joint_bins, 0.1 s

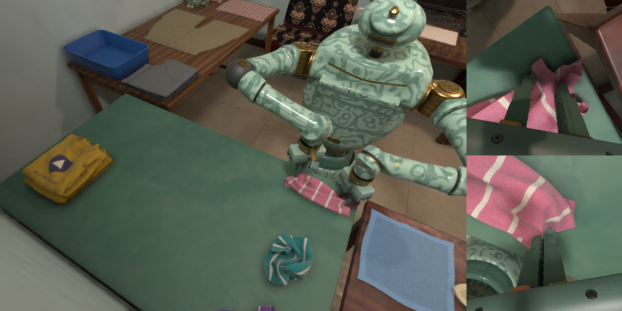R joints 118 26 -104 116 -113 92 20, 454 -71 824, 0 1 -100, 65 -76 0, 2. L joints 103 34 -98 119 112 -101 73, 451 111 774, 2 2 -100, 71 71 3, 26. Torso joints 169. Base. Camera 1053 -38 1541, -57 -29 -77, -49 87 3

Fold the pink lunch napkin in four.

128 128 128 128 128 128 128 11 128 128 128 129 127 128 129 47 128 128 128 128
